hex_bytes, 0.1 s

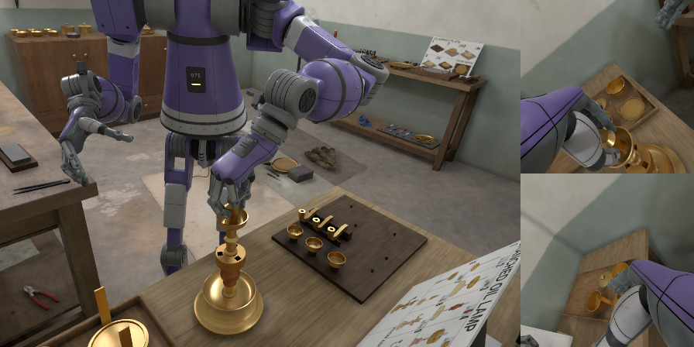R -291 321 614, 84 29 -46, -54 35 -76, 96, tips 15 -12 123, 21 106 124, 4 106 125, -13 107 122. L -27 352 506, 1 100 0, 78 -1 63, 21, tips 16 -29 124, 24 -64 126, 6 -64 125, -10 -40 58. Base. Camera 1365, 3 49 87, 100 -7 0

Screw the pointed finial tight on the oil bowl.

8008008008008008000008008008008008008008008008008008008008058017FE7FB7F2A69F19800800800800800800800800800800800800800800800
